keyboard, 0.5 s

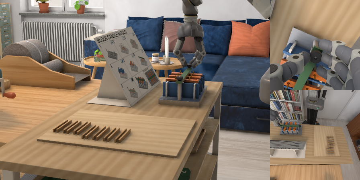R 237 356 1825, 0 100 0, 100 0 9, 20, tips 0 -22 176, 30 16 177, 0 22 179, -30 14 176. Camera 1264, 0 26 97, 100 1 0

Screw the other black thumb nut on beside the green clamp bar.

> e57 x15 thumb 0 -1 1
